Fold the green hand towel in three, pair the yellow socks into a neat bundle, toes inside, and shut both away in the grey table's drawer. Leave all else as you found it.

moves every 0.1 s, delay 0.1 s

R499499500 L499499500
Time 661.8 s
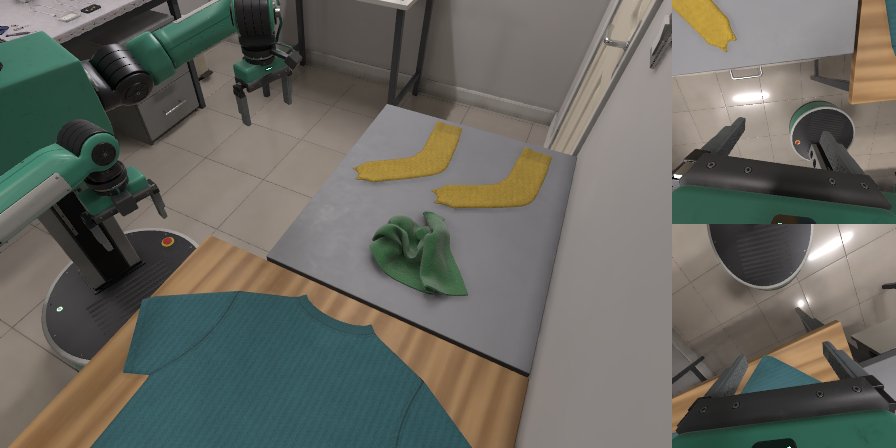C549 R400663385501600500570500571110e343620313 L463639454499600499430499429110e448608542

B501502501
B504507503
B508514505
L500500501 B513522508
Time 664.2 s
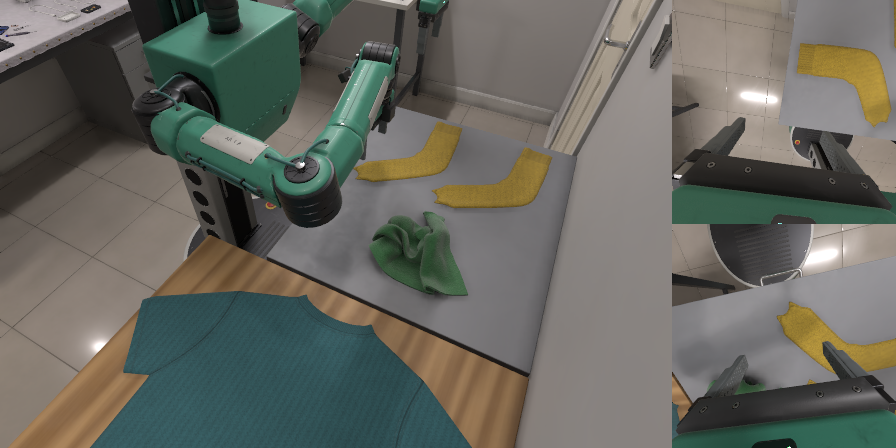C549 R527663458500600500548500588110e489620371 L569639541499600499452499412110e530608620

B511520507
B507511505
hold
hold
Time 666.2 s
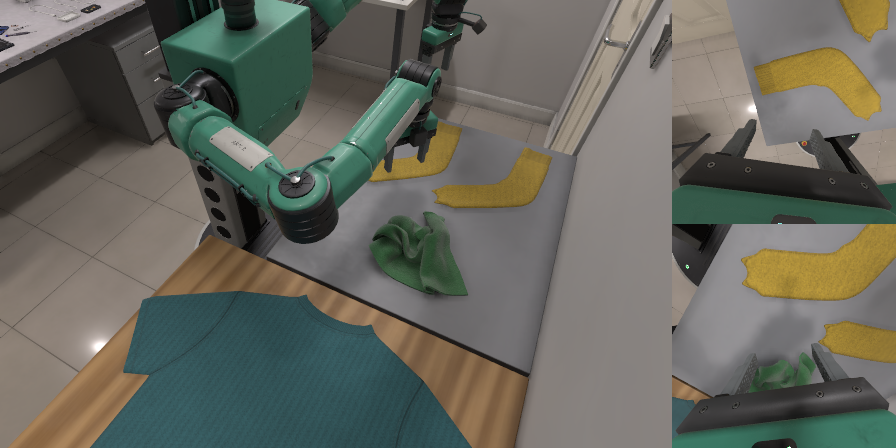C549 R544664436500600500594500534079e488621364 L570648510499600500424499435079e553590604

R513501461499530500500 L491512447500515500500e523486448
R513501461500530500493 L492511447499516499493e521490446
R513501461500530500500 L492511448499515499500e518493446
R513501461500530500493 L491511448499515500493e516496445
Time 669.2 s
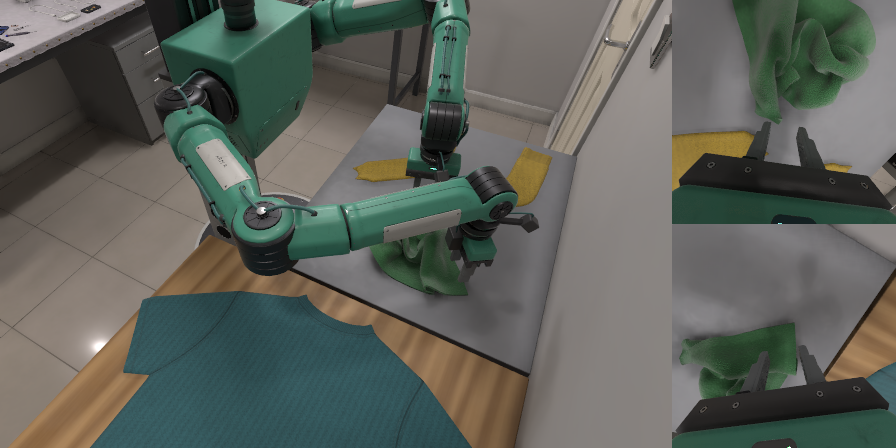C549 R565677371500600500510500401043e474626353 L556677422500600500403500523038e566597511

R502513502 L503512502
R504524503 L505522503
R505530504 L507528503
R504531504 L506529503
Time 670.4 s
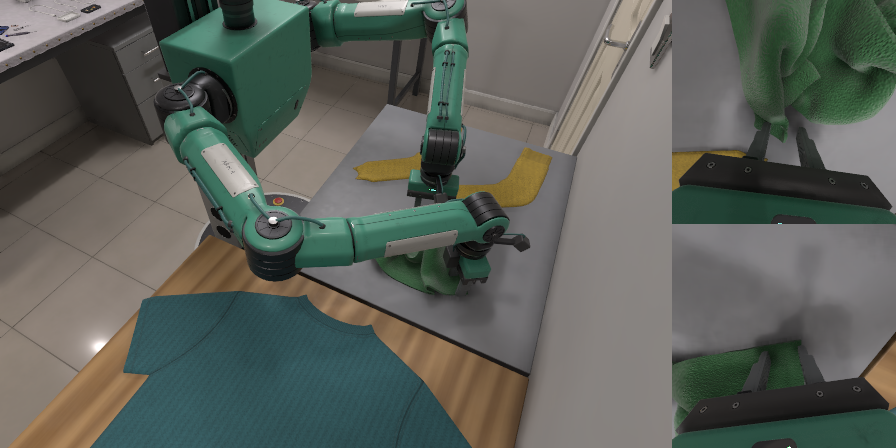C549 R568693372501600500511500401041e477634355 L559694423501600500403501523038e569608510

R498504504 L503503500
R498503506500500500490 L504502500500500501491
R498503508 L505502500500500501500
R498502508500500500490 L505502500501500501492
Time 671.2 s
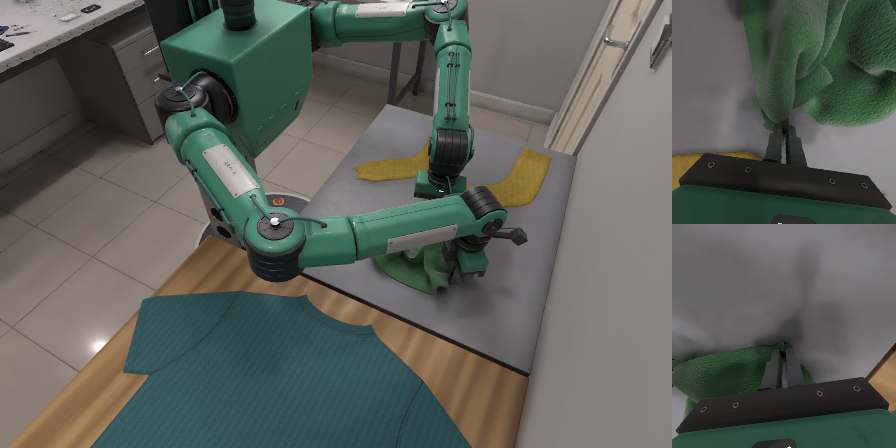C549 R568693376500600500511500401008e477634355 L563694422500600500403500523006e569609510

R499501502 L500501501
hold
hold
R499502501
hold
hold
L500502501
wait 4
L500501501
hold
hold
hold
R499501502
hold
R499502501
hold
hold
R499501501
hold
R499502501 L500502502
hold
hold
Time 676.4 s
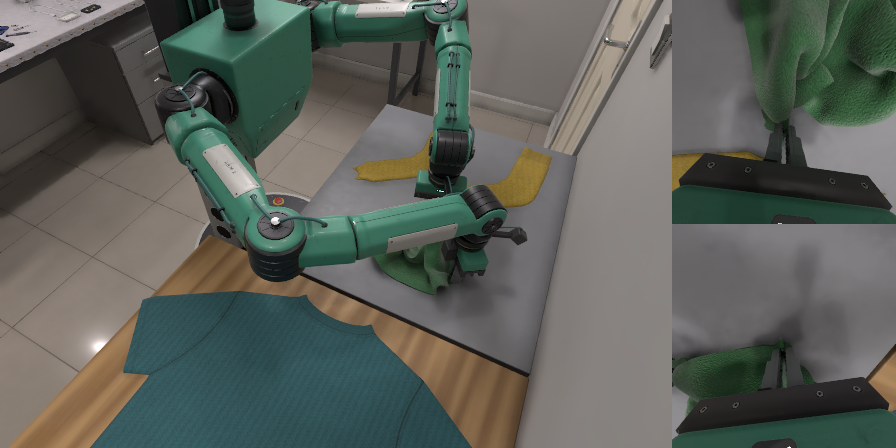C549 R567693376500600500510500401008e477634355 L563694422500600500403500523006e569609510

R494477502500503500500 L500477503500501500500
R488459503500505500495 L497458505500502500495
R483446504500506500500 L494446508500503500500e496472510
R478441506500507500500 L491439509500504500500e494467511
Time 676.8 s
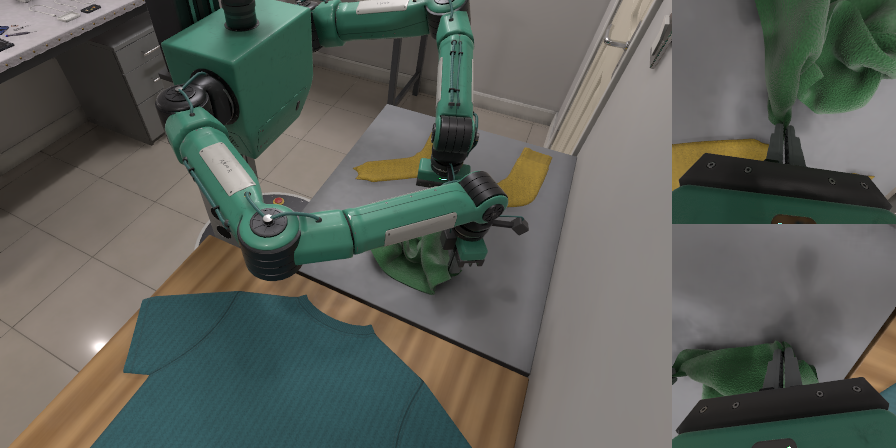C549 R564682377500600500505500400004e475630354 L563682423500600500403500524003e569605512

R475442507500509500500 L489441510500504500500e494471512
R472445509500511500500 L488445511500505500500e494475511
R470446510500511501500 L487447511500505500500e494477511
R467447511500511501500 L485447512500505500500e493476510
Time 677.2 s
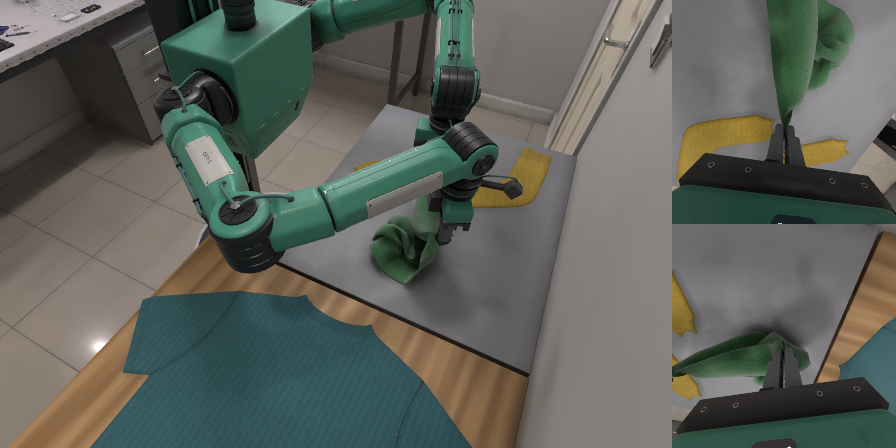C549 R554658380501600500492500400004e468620350 L559658427500600500405500530003e567592518

R465448512500511501500e481470496 L482448513501505500500e492477510
R463450513500512501500e476461497 L481450514501505500500e491478510
R462451514500511501500e474458500 L478452515500505500500e491479510
R460453515500511500500e472462500 L476453516500505500500e490479511
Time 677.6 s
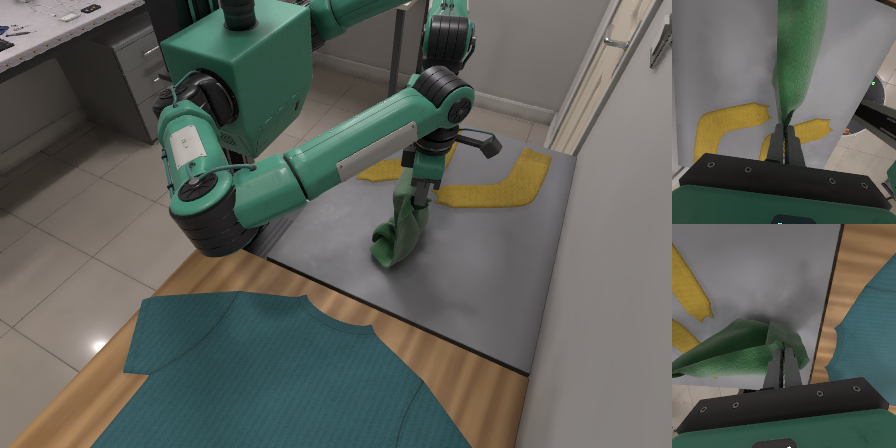C549 R539637385500600500476500403004e459607348 L551637431500600500407500537003e563581523

R459455516500511500500e471465502 L472455517500505500500e489480510
R457457517500509501500e470467503 L469457517500504500500e489480509
R455459518500506501500e469469504 L466459518500503500500e488480509
R454462520500504501500e471476503 L465462520e487480509
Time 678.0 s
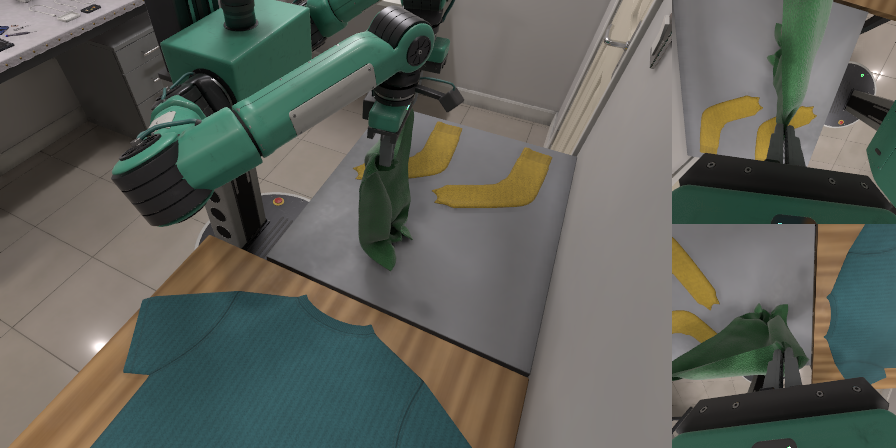C549 R522619392501600500463500407004e446591348 L540618438501600500410501543003e559572528

R452465520500503501500e469478505 L462465520501501500500e486481509
R451466521500503501500e467478506 L459467521501502500500e486481508
R450468522500503500500e469482506 L456470521e485482508
R450469523500503500500e472487505 L456470522e484481509
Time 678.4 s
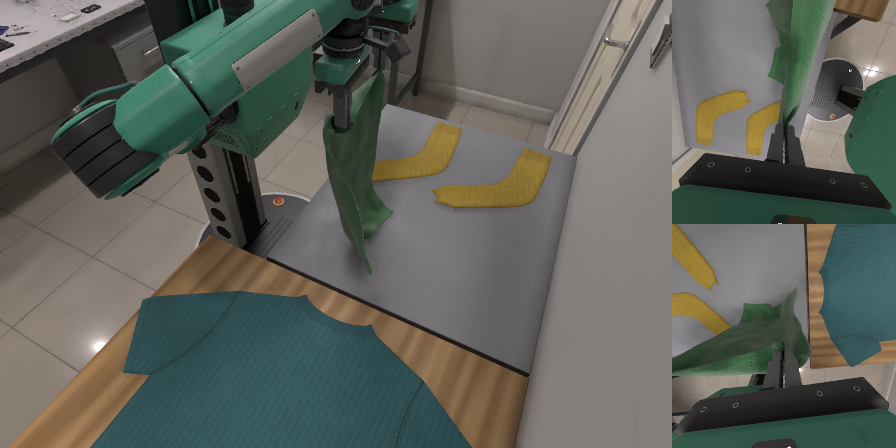C549 R502605400500600500459500409004e432581350 L523604446501600500411501545003e552563532

R449470523500503501500e474489505 L455470522500501501500e483481508
R450470523500503501500 L456471522500502501500e483482507
R453471522500503501500 L458473521e482483506
R461476518500503501500 L466478517500501500500
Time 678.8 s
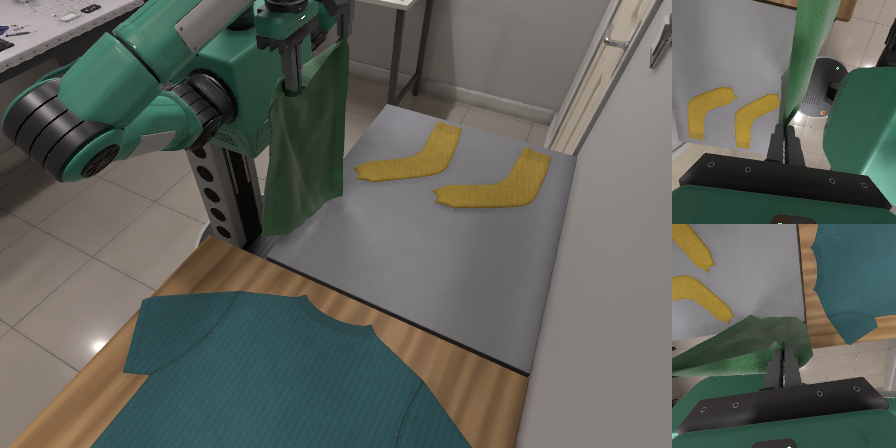C549 R482593409501600499455500411004e420576353 L505592455500600500411500546003e545555536

R472483513 L475483513500501500500
R486492507 L488492507
R496497503 L497497503
hold
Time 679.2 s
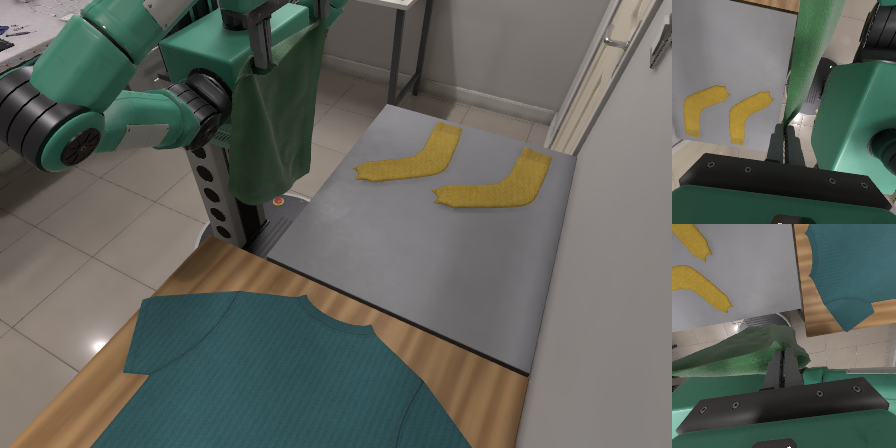C549 R472587414500600500453500412004e414574355 L496586459500600500412500547003e540550538

hold
hold
hold
hold
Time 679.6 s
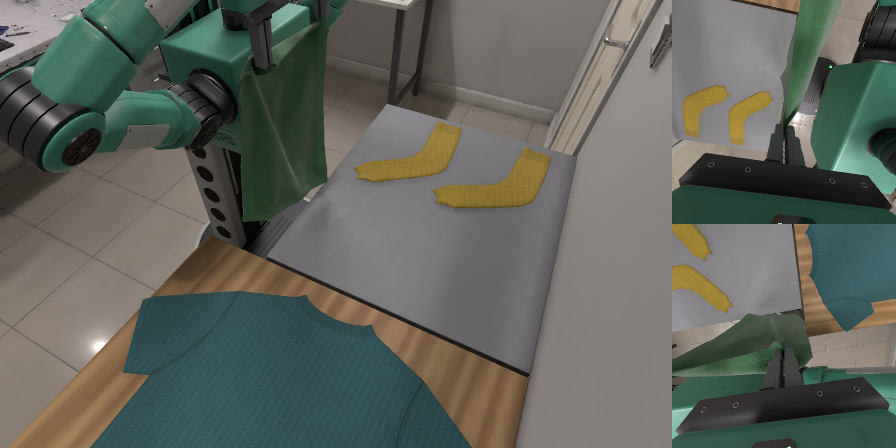C549 R472587413500600500453500412004e414573355 L496586459500600500412500547003e540550538

L499500502
hold
hold
hold
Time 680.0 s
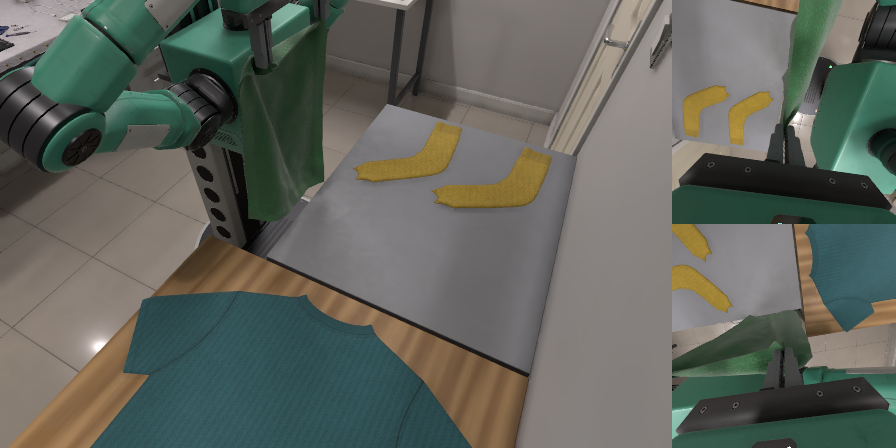C549 R472587413500600500453500412004e414574355 L496586459500600500412500547003e540550538

hold
hold
hold
hold
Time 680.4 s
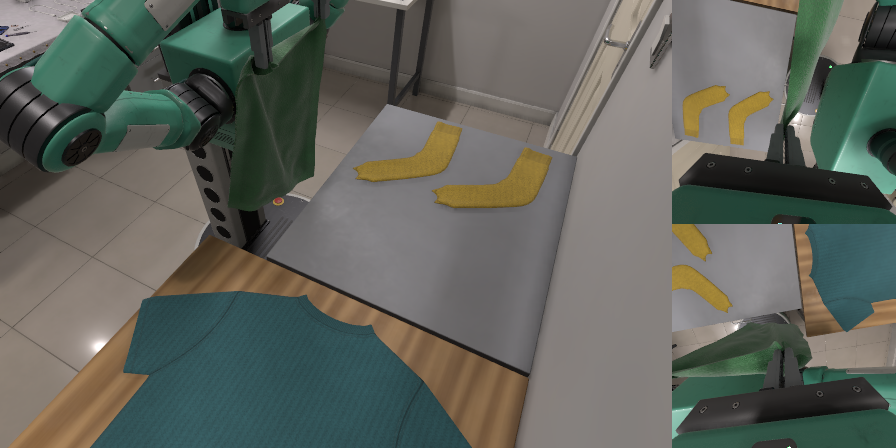C549 R472587413500600500453500412004e414574355 L496586459500600500412500547003e540550538

hold
hold
hold
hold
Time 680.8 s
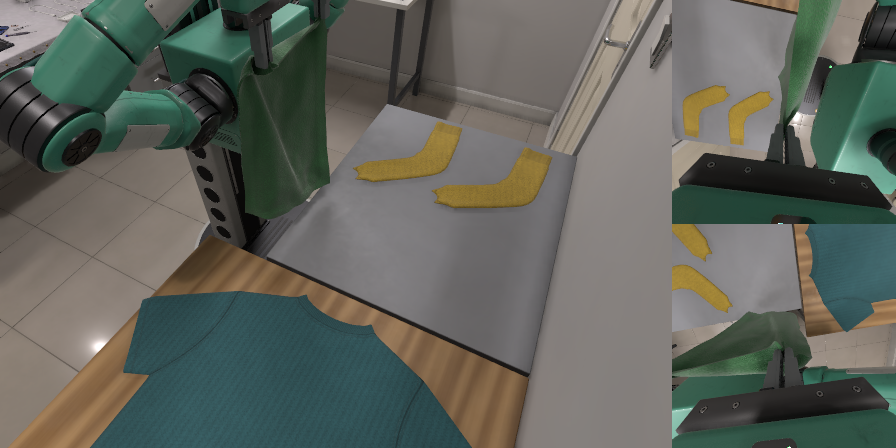C549 R472587413500600500453500412004e414574355 L496586459500600500412500547003e540550538

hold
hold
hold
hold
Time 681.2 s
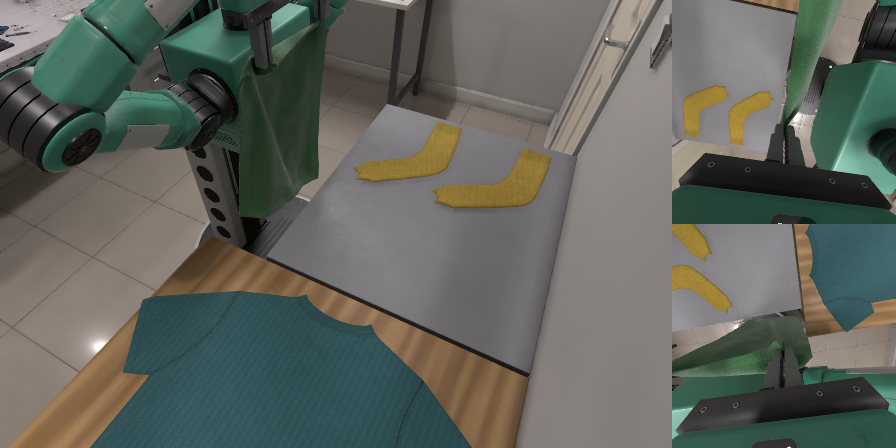C549 R472587413500600500453500412004e414574355 L496586459500600500412500547003e540550538

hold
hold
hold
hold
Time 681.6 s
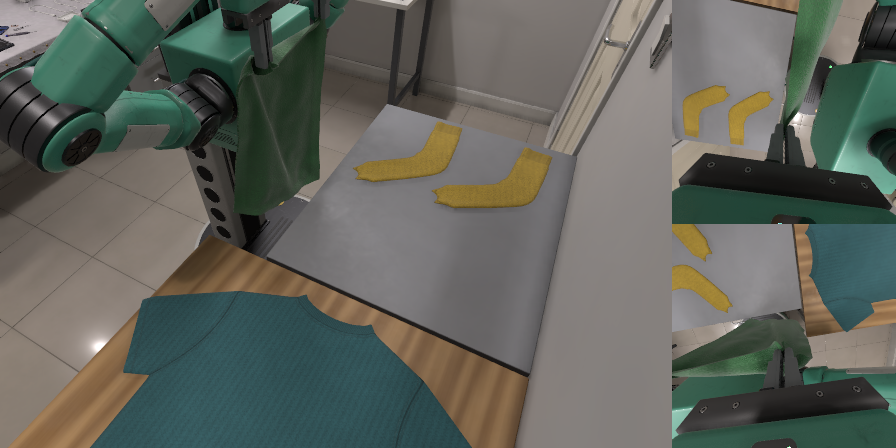C549 R472587413500600500453500412004e414574355 L496586459500600500412500547003e540550538

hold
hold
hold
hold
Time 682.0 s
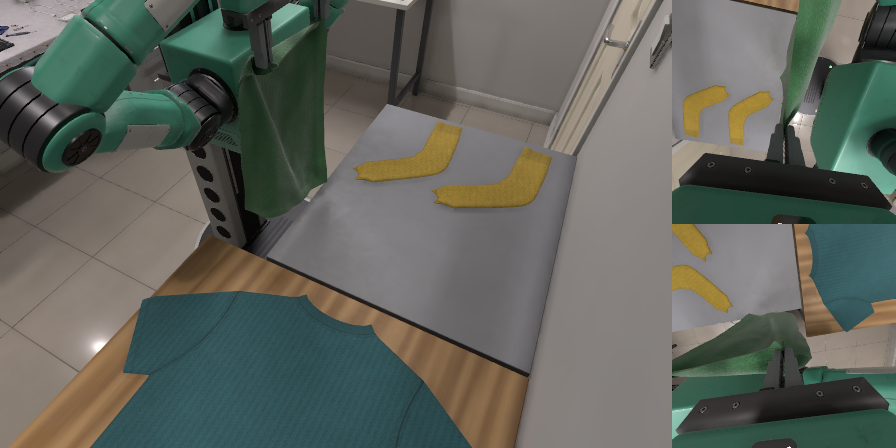C549 R472587413500600500453500412004e414574355 L496586459500600500412500547003e540550538

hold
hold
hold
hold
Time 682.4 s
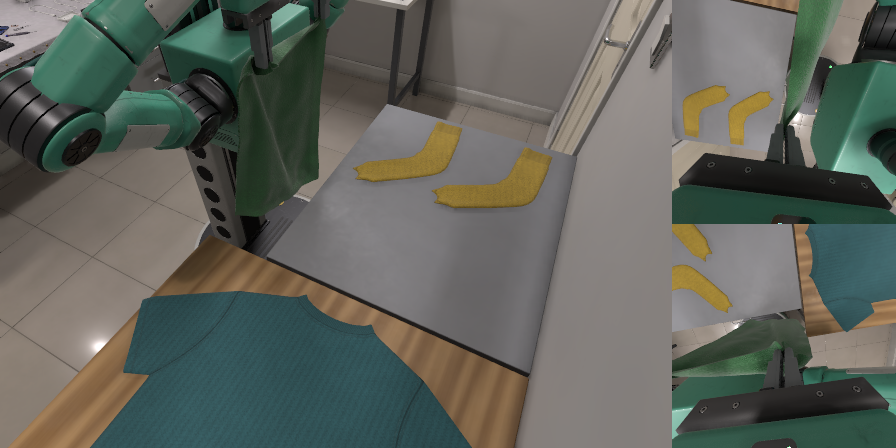C549 R472587413500600500453500412004e414574355 L496586459500600500412500547003e540550538

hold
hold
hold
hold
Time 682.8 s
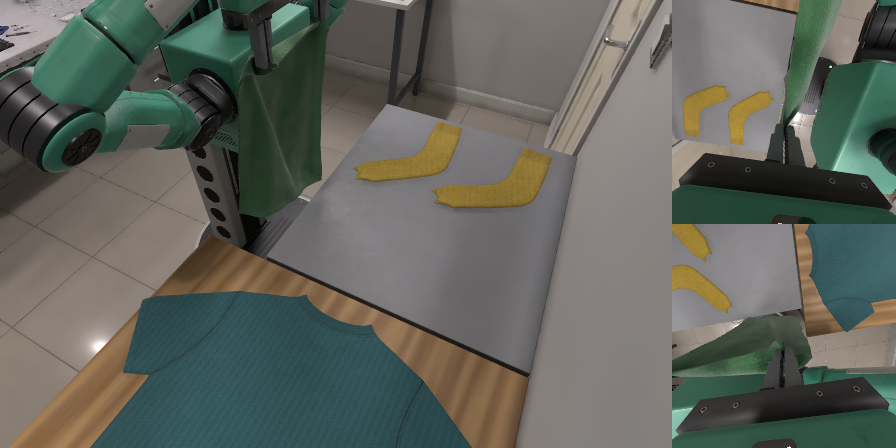C549 R472587413500600500453500412004e414574355 L496586459500600500412500547003e540550538

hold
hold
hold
R501500501 L501500501
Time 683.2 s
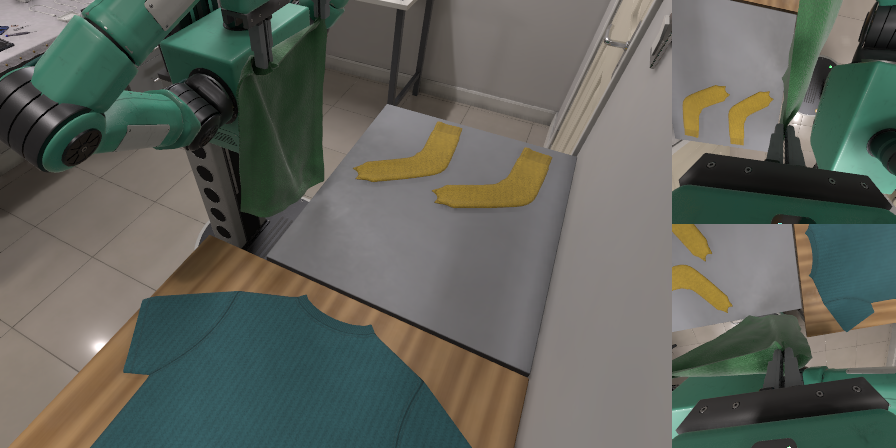C549 R472587413500600500453500412004e414574355 L496586459500600500412500547003e540550538

R507504497 L508504497
R516511493 L517510493
R526519488 L526519488e513511495
R533526484 L533525484e515514494
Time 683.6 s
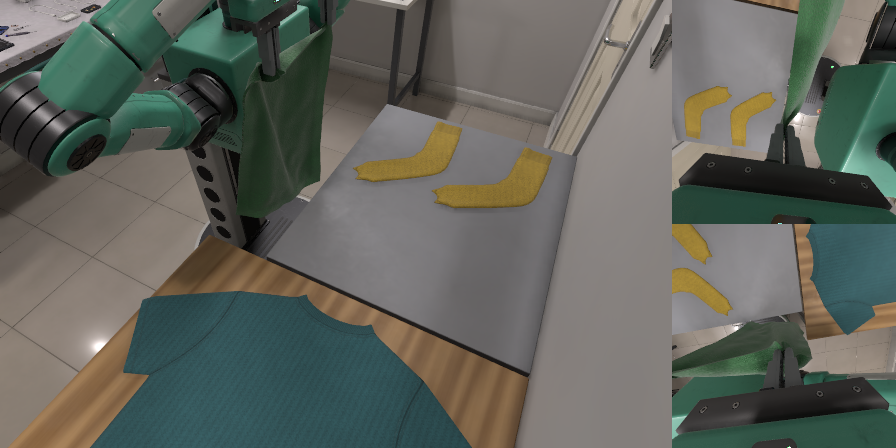C549 R476591411500600500453500412004e416575354 L501589456500600500412500547003e542552537

R536532482 L536530483e518518492
R536535482 L537534482e520521491
R536536483500501499500 L537536482e519522490
R536537483 L536538482e519523490
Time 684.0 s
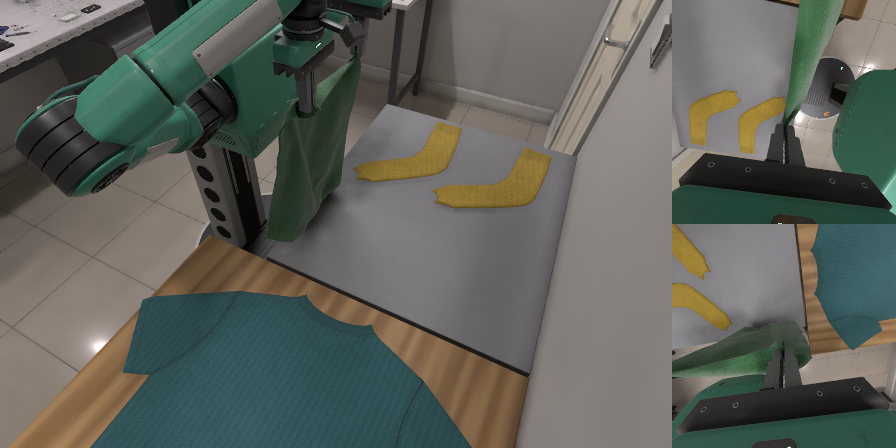C549 R491604403499600500453500412004e422580350 L516603448500600500412500547003e549559534

R536537483 L536538483e518523490
R536537483 L536538483e517523489
R536537483 L536538483e516524488
R536538482 L535538482e514524487
